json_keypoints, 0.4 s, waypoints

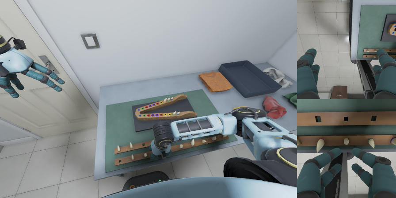R 246 -97 99, -7 0 -100, 0 -100 0, 20, tips 18 -18 131, 19 18 131, -19 19 131, -19 -18 131. L 469 301 430, 0 0 -100, 0 -100 0, 112, tips 19 66 131, 19 -66 131, -19 -66 131, -19 66 131. Base. Head -12 52. Camera 127 -15 710, 60 -13 -79, -21 -98 0
{"right": {"points": [254.0, -96.9, 218.9, 245.7, -77.4, 99.1, 245.7, -117.5, 99.3], "thumb": [18.3, -18.1, 131.1], "index": [18.6, 18.2, 130.7], "middle": [-18.6, 18.5, 131.0], "ring": [-18.6, -18.2, 130.9]}, "left": {"points": [469.0, 301.2, 549.7, 468.7, 235.4, 429.7, 468.7, 367.1, 429.8], "thumb": [18.6, 66.1, 131.0], "index": [18.6, -66.1, 131.0], "middle": [-18.6, -66.1, 131.0], "ring": [-18.6, 66.1, 131.0]}, "base": [0.0, 0.0, 0.000], "head": [-0.210, 0.907]}

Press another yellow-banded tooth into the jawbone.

{"right": {"points": [253.6, -96.4, 172.2, 245.3, -78.7, 52.4, 245.3, -115.1, 52.6], "thumb": [18.3, -15.6, 130.6], "index": [18.6, 15.8, 130.2], "middle": [-18.6, 15.0, 130.4], "ring": [-18.6, -14.7, 130.4]}, "left": {"points": [469.2, 301.3, 549.6, 468.8, 235.5, 429.6, 468.8, 367.2, 429.7]}, "base": [-0.1, 0.0, 0.000]}
